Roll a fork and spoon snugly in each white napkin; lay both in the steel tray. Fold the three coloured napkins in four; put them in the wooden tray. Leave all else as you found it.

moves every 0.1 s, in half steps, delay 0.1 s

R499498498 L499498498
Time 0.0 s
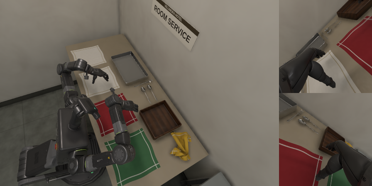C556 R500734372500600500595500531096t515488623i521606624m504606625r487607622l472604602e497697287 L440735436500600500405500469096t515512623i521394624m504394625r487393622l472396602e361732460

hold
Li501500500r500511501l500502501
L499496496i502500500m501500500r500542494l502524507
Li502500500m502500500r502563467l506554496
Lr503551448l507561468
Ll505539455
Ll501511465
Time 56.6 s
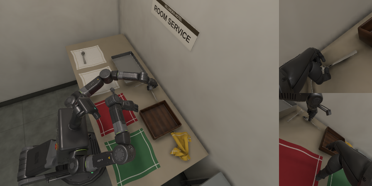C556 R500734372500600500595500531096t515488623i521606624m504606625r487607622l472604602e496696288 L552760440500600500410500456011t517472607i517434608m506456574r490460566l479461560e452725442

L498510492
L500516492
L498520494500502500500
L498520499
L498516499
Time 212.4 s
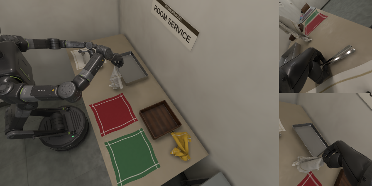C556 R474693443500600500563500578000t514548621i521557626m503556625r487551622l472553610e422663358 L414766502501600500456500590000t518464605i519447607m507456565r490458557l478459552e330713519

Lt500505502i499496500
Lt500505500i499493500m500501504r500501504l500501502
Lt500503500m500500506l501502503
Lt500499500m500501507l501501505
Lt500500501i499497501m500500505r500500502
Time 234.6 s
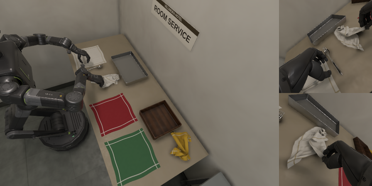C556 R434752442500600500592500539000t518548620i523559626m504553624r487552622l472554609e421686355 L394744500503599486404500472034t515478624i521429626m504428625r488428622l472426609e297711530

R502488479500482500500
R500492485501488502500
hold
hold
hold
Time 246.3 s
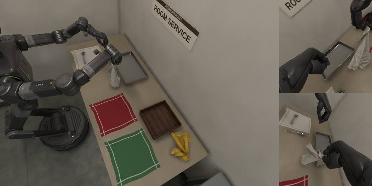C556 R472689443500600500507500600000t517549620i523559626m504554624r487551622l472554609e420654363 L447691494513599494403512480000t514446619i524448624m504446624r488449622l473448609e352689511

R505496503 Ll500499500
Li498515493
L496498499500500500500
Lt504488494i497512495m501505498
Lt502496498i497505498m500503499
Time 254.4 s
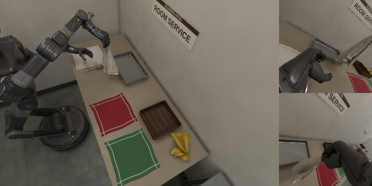C556 R455666467517599496596483476000t517549620i523559626m503553624r487551622l472553609e397628399 L406727497567534435430500428054t515488624i521418625m504418625r487418622l472416610e287745496

hold
hold
hold
hold
hold
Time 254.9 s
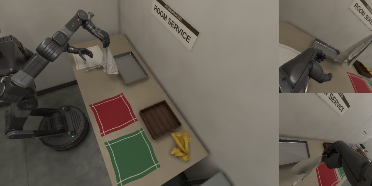C556 R455666467517599496596483476000t517549620i523559626m503553624r487551622l472553609e397628399 L406727497568534435430500428054t515488624i521418625m504418625r487418622l472416610e287745496

hold
hold
hold
hold
hold
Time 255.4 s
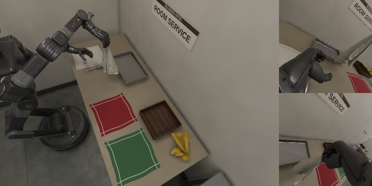C556 R455666467517599496596483476000t517549620i523559626m503553624r487551622l472553609e397628399 L406727497567534435430500428054t515488624i521418625m504418625r487418622l472416610e287745496

hold
hold
hold
hold
hold
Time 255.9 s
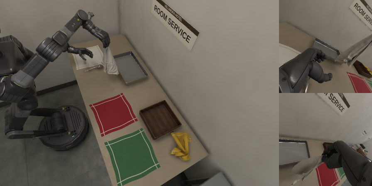C556 R455666467517599496596483476000t517549620i523559626m503553624r487551622l472553609e397628399 L406727497568534435430500428054t515488624i521418625m504418625r487418622l472416610e287745496

hold
hold
hold
hold
hold
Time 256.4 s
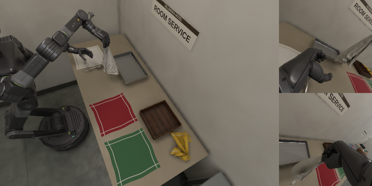C556 R455666467517599496596483476000t517548620i523559626m503553624r487551622l472553609e397628399 L406727497568534435430500428054t515488624i521418625m504418625r487418622l472416610e287745496

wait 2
L511492489500496500500
L525484479500492500500i500501500m500501500r500501500l500501500
L544478465500488500500
L561476456500482500500t500499500m500500501
L571478449500480500500i500501500m500501500r500501500e583514438
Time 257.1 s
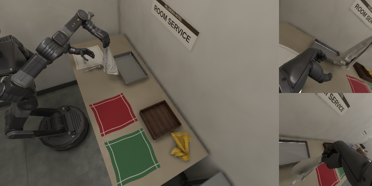C556 R455666467517599496596483476000t517549620i523559626m503553624r487551622l472553609e397628399 L413724492572534439435500424054t515488624i521419625m504419625r487418622l472417610e293747491

L573482449500478500500r500501500l500501500e574502461
L574486451500478500500i500501500e567492480
L570490454500480500500r500501500e565488486
L553494465502484499500t500495500i500502500m500501500e548488493
L533498476502490499500t500499500i500501500e531490500
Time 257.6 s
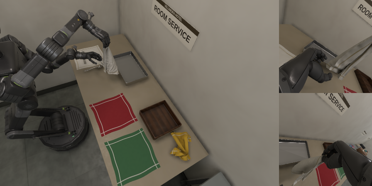C556 R455666467517599496596483476000t517549620i523559626m503553624r487551622l472553609e397628399 L433721480581534453450499413052t515487624i521420625m504420625r487419622l472418610e313747481

L515498488e515494502
Le505498503
hold
L498498501
hold
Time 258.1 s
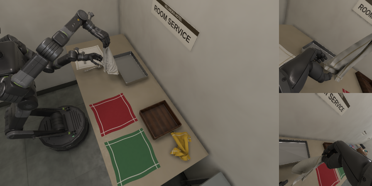C556 R455666467517599496596483476000t517549620i523559626m503553624r487551622l472553609e397628399 L436721478583534456453500412050t515486624i521421625m504421625r487420622l472418610e317746481

hold
hold
L498498501
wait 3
L511496493t500499500i500501500r500503500l500503500e511492509
L523492485500498500500t501493500i500504500m500502500r500507500l500506500e521486517
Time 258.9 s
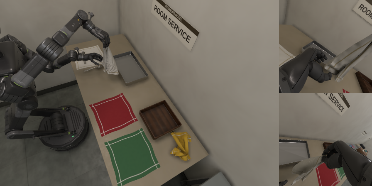C556 R455666467517599496596483476000t517549620i523559626m503553624r487551622l472553609e397628399 L436721479583534456453500412050t515486624i521421625m504421625r487420622l472418610e317746481

L525490485t500498500i500502500r500502500l500500499e526484518
L520494488t500496500i500505500m500505500r500505500l500503500e520488513
L511496493t500497500i500504500m500505500l500503500
Lt500499500i500501500m500502500
Lt501488498i500506499m500503499
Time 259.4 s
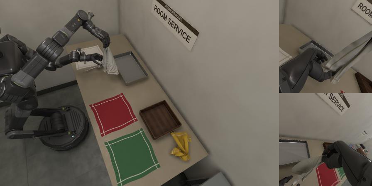C556 R456666467517599496596483476000t517549620i523559626m503553624r487551622l472553609e397628399 L441720477583534457454500411040t515481624i521426625m504425625r488426622l472423609e321743485

Lt500499500i500503500m500502500r500503500l500501500
Lt499497500i500504500m500505500l500504500
Lt499503501i500499500m500499500
Lt500492499i500504499m500501500
Lt500500501i500501500m500502500
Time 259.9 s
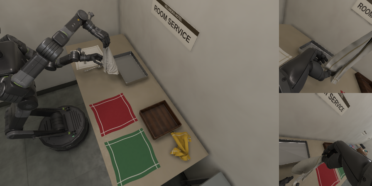C556 R455666467517599496596483476000t517548620i523559626m503553624r487551622l472553609e397628399 L441720476583534456454500411032t515476624i521430625m504428625r488430622l472428609e321743485

Lt500496500i500502500m500502500
Lt501490498i500506499m500504499r500506500l500505500
Lt500498500i500503500m500504500r500504500l500503500
Lt500495499i500502500m500502500r500505500l500504500
Lt501488497i500506499m500504500r500503500l500503500
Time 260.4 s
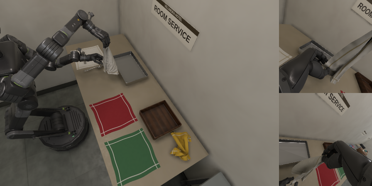C556 R455666467517599496596483476000t517549620i523559626m503553624r487551622l472553609e397628399 L441720476583534456454500411019t516468623i521436625m504433625r488434622l472432609e321743485

Lt499500501i500502501m500503501
Lt499503502i500502501m500504501r500502500l501502500
Lt499505502i500498501m500500501r500504500l501504500
Lt501493498i500504499m500502499r500505500l500505500
Lt500498500i500503500m500504500r500503500l500503500
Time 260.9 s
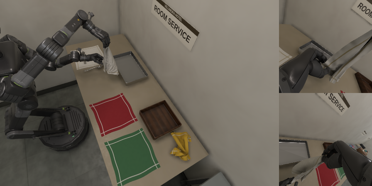C556 R455666467517599496596483476000t517549620i523559626m503553624r487551622l472553609e397628399 L441720476583534456454500411014t515467624i521438625m504436626r488439622l473437609e321743485

Lt500499500i500502500m500502500r500503500l500503500
Lt500492498i500505499m500503499r500503500l500503500
Lt500501501i500501500m500501500r500501500l500501500
Lt501494498i500504499m500503499r500503499l500503500
Lt501490496i499507498m500505499r500503500l500503500
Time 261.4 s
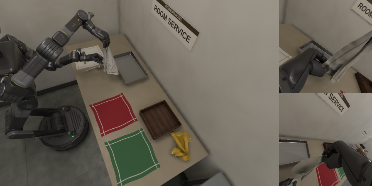C556 R455666467517599496596483476000t517549620i523559626m503553624r487551622l472553609e397628399 L441720476583534456454500411004t515461623i521443625m504440625r488443622l472441609e321743485

Lt502483493i499510497m500506498l500504500
Lt503478489i499513494m500507497r500502500
Lt503478489i499515494m500506498r500502500
Lt504479489
Li500516493l500501500
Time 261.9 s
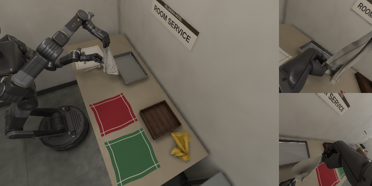C556 R455666467517599496596483476000t517549620i523559626m503553624r487551622l472553609e397628399 L441720476583534456454500411000t514454621i520444625m504447623r488447622l472445610e321743485

Lt504479489i500517493m501505498r500502500l500502500
Li500518493
hold
Lm500506497
Lt504479489
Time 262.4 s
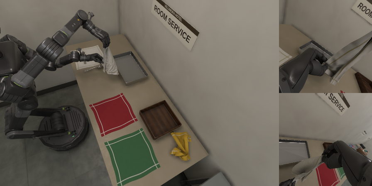C556 R455666467517599496596483476000t517549620i523559626m503553624r487551622l472553609e397628399 L441720476583534456454500411000t515453621i522445626m504446624r488449622l472447610e321743485

hold
Ll500501500
Lr500501500
hold
hold
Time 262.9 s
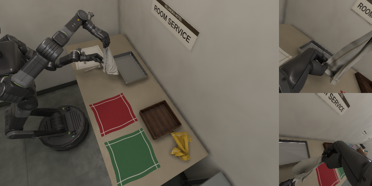C556 R455666467517599496596483476000t517549620i523559626m503553624r487551622l472553609e397628399 L441720476583534456454500411000t515452620i523445626m504446624r488450622l472448610e321743485

hold
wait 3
R500500494500498500500 L498496501503502503500e503492518
R503502489500496500500e514504484 L499494504507504504500e505486534
R508504485502492499500e524508473 L498492509510506508500
R510508483502488501500e526506466 L499492511513508511500
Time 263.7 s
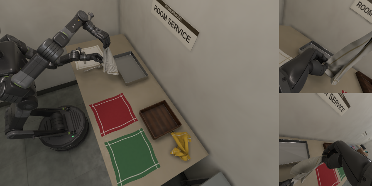C556 R456667465517599496596483479000t517548620i523559626m503553624r487551622l472553609e398628397 L441720477582537456452502412000t515452620i523445626m504446624r488450622l472448609e322742488

R513508478502486501500 L499488513516510512500
R512510476502486501500 L500484516518512514500
R512512476502484501500 L499482519518512514500
R512512476502484499500 L500480521518512514500
R514512475502484501500 L500476523521510515500
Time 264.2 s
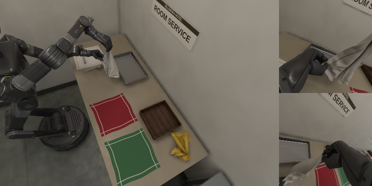C556 R460670460516599500598484491000t517549620i523559626m503553624r487551622l472553609e404628387 L441717482572553456443508418000t515452620i523444626m504446624r488450622l472448609e325735499

R513512478502484501500 L500472521521510515500m501507497
R515512477502484501500 L501470520518512514500i497518492
R513514478502484501500 L502470522518512514500
R513514478502484501500 L503466520518512514500
R515514479502484499500 L503464520519512516500
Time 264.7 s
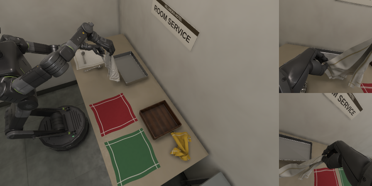C556 R464674455515599504599485505000t517549620i523559626m503553624r487551622l472553609e409630376 L441711488560569460434514426000t516451620i523445626m504447624r488450622l472448609e330724509

R515514479502486499500 L505464517519510516500
R513516480502486501500 L507462517521510515500
R513516480502484501500 L510460514520512513500
R513516480502484501500 L511460511518512514500
R514516482502484499500e509512471 L512460507518512514500e532442510
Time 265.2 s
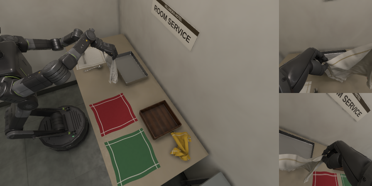C556 R468679450513599508597486519000t517549620i523559626m503553624r487551622l472553609e413634366 L443702493546583468425517436000t516451620i523445626m504446624r488450622l472448609e338711514

R512516482502484499500e507512473 L512462505520510513500
R512518484502484501500e508514475 L514464505520510513500
R514520484502484501500e510520475 L515464502519512516500
R514518484502484501500 L516466500519512516500
R512518484502486501500 L516472498518510514500
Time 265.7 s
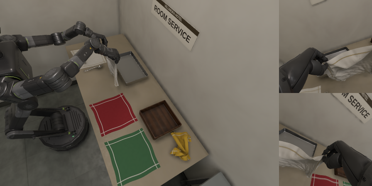C556 R472684446511599512593486533000t517549620i523559626m503553624r487551622l472553609e415638359 L446694495531593479416516448000t516451620i523445626m504447624r488450622l472448609e346696514

R511516487502488499500 L515476496518510512500
R508514492502488499500 L512478497515508510500
R505510495500490500500 L508484498510506508500
R503506495500494500500 L504488499507504504500
R501502498
